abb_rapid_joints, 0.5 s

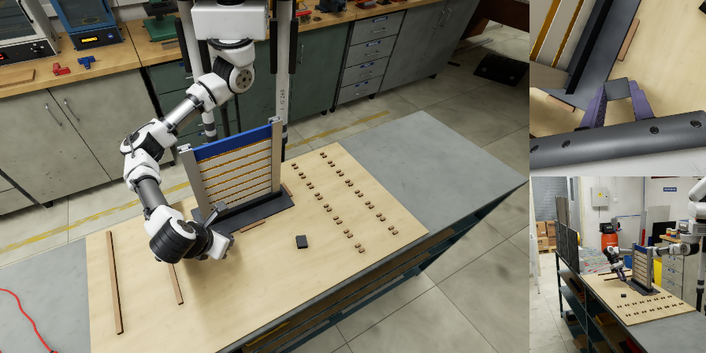R joints 48 73 -78 89 104 -113 -107, 693 10 64, -48 23 -85, 43 90 0, 33. Torso joints 671. Base. Camera 1018 149 695, -66 -5 -75, -6 100 -2
MoveAbsJ [47.8,73.2,-78.1,89.3,103.7,-113.3,-106.8], vmax, fine, tool0;
g_MoveTo 33.1;
Set_torso [671.0];
Set_base [0.0,0.0,0.0];

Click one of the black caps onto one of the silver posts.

MoveAbsJ [50.3,79.6,-66.4,93.6,114.4,-114.2,-80.2], vmax, fine, tool0;
g_MoveTo 0.0;
